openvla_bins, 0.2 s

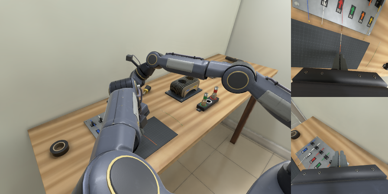R -113 -33 762, -71 54 45, 9 -56 82, 4. L -21 136 606, 19 69 70, 59 -65 48, 1. Camera 499, 1 -83 -56

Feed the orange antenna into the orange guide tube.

128 128 128 128 128 128 17 127 116 142 149 146 121 12
